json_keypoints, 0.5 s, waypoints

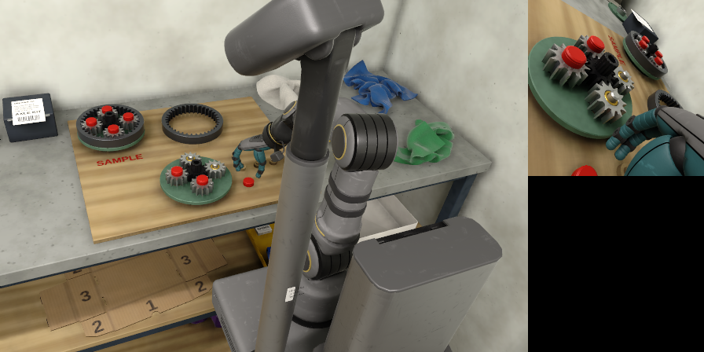R 395 23 56, 0 0 -100, 78 62 0, 40, tips 13 13 105, 20 66 105, 5 65 105. Base. Camera -464 419 814, 69 -35 -63, -38 -92 10
{"arm": {"points": [395.6, 22.7, 176.5, 371.8, 4.2, 56.5, 418.9, 41.8, 56.5], "thumb": [12.6, 12.6, 104.6], "index": [19.9, 65.6, 105.2], "middle": [5.3, 65.5, 105.3]}, "base": [0.0, 0.0, 0.000]}

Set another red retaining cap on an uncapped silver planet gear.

{"arm": {"points": [394.9, 21.9, 144.5, 371.3, 3.1, 24.5, 418.3, 40.5, 24.4], "thumb": [12.8, 13.4, 104.3], "index": [19.9, 65.7, 105.1], "middle": [5.3, 65.5, 104.7]}, "base": [-0.1, 0.0, 0.000]}
